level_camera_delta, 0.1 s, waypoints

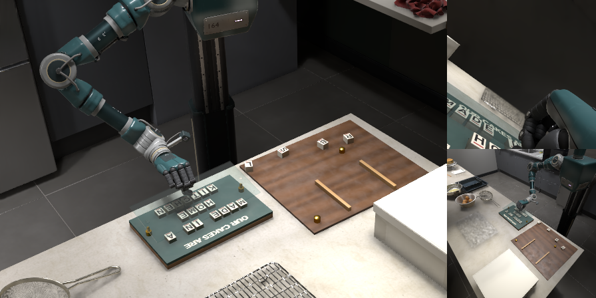R -170 1198 1524, 37 71 -60, 38 -70 -60, 0, tips 18 30 111, 21 31 84, 5 30 84, -10 40 66, -21 39 60. Base. Camera 1268, -4 57 82, 100 7 0

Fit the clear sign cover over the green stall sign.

R500509498505500504501t499507495i500500504m500500503r500500500l500500499 B500500500
